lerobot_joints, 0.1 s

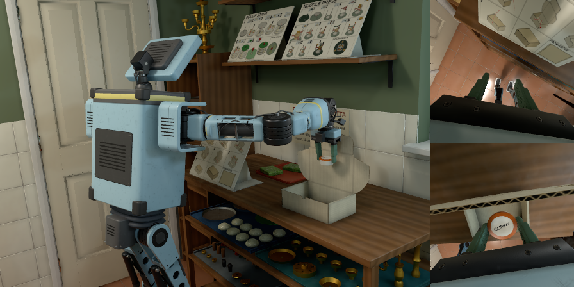R joints 92 77 -75 80 87 -93 11, 438 -582 220, 7 0 -100, -14 -99 -1, 57. L joints 92 47 -81 139 75 -96 90, 334 168 207, 25 0 -97, 0 -100 0, 55. Torso joints 509. Base. Camera -998 -1316 650, 72 66 -21, 67 -74 -7
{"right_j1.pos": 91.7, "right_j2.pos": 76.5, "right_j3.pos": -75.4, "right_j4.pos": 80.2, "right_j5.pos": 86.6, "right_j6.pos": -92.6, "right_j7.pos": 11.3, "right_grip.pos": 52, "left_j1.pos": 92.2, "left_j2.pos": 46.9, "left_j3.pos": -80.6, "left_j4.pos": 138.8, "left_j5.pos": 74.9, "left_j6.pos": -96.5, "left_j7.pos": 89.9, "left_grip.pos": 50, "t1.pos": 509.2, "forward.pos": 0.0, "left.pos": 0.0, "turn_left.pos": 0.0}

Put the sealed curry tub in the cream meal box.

{"right_j1.pos": 85.7, "right_j2.pos": 76.4, "right_j3.pos": -76.7, "right_j4.pos": 75.2, "right_j5.pos": 86.7, "right_j6.pos": -84.8, "right_j7.pos": 9.5, "right_grip.pos": 45, "left_j1.pos": 92.2, "left_j2.pos": 46.9, "left_j3.pos": -80.6, "left_j4.pos": 138.8, "left_j5.pos": 74.9, "left_j6.pos": -96.5, "left_j7.pos": 89.9, "left_grip.pos": 50, "t1.pos": 509.2, "forward.pos": -0.1, "left.pos": -0.2, "turn_left.pos": 0.0}
